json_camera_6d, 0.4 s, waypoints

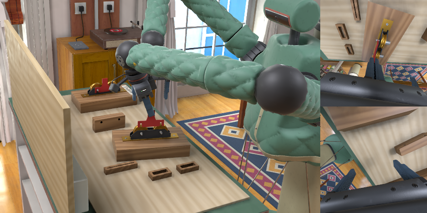R -38 -39 1583, -5 90 42, -98 5 -21, 110. L -32 18 1375, 29 84 45, -22 -40 89, 1. Camera 740, 5 -91 -41
{"right": {"position": [-0.038, -0.039, 1.583], "rotation": [0.214, 0.425, -0.880, -0.976, 0.047, -0.215], "gripper": 0.110}, "left": {"position": [-0.032, 0.018, 1.375], "rotation": [-0.932, 0.357, -0.071, -0.222, -0.402, 0.888], "gripper": 0.001}}

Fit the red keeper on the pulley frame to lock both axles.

{"right": {"position": [-0.042, -0.047, 1.595], "rotation": [0.214, 0.428, -0.878, -0.976, 0.049, -0.214], "gripper": 0.110}, "left": {"position": [-0.029, 0.028, 1.384], "rotation": [-0.931, 0.359, -0.066, -0.219, -0.405, 0.888], "gripper": 0.000}}
